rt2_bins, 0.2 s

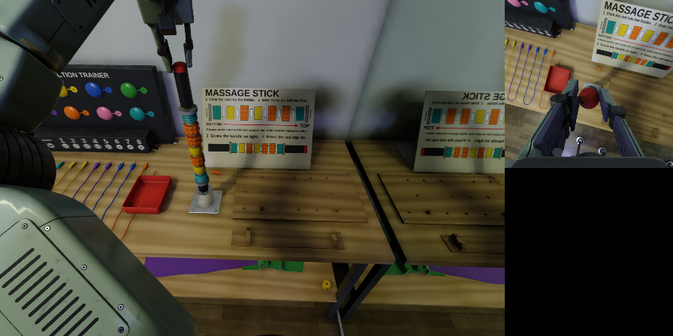R 730 277 460, 38 19 -91, 40 -92 -2, 28. Base. Head 11 42. Camera 239 17 624, 73 15 -67, 20 -98 0

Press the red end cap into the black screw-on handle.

0 128 128 126 128 128 128 254 128 128 128 128 128
